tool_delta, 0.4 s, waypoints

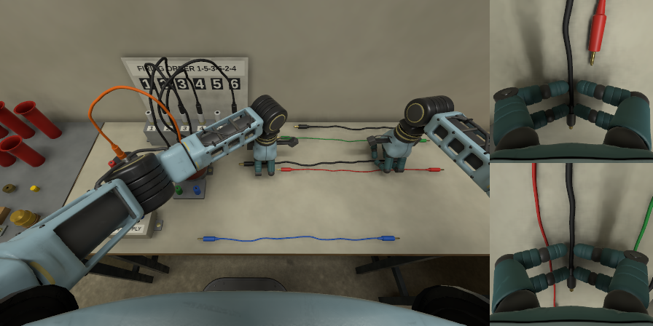R 429 573 373, 0 100 0, -3 0 100, 6, tips 19 -12 106, 19 10 105, -19 10 106, -19 -10 106. L 54 573 363, 0 100 0, 3 0 -100, 8, tips 19 13 106, 19 -11 106, -19 -10 106, -19 11 106. Base. Head 0 57. Camera 571, 0 84 54, 100 0 0

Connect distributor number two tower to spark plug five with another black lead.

R500500506501501501508t500497502i500505503m500505503r500495503 L500500506500500500506t500502502i500496502m500496502r500504502 B500500500 E499500
